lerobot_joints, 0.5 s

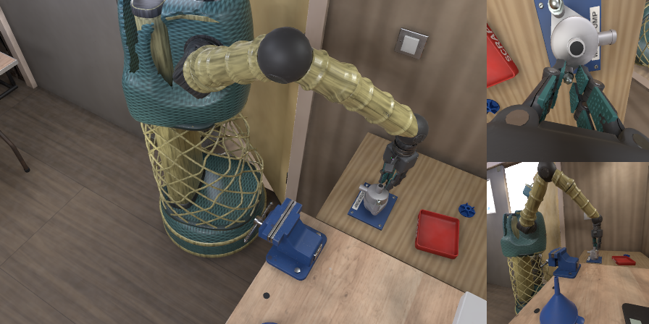R joints 141 33 15 106 -49 -49 -18, 721 -342 104, 0 1 -100, -72 70 0, 19. Torso joints 614. Base. Camera 468 -1265 1199, -15 62 -77, 97 23 0
{"j1.pos": 141.0, "j2.pos": 33.2, "j3.pos": 15.1, "j4.pos": 105.8, "j5.pos": -49.2, "j6.pos": -48.9, "j7.pos": -17.6, "grip.pos": 17, "t1.pos": 613.9, "forward.pos": 0.0, "left.pos": 0.0, "turn_left.pos": 0.0}

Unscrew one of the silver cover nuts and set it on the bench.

{"j1.pos": 143.2, "j2.pos": 21.3, "j3.pos": 4.0, "j4.pos": 105.7, "j5.pos": -30.3, "j6.pos": -40.7, "j7.pos": 32.3, "grip.pos": 17, "t1.pos": 613.2, "forward.pos": -0.1, "left.pos": 0.0, "turn_left.pos": 0.0}
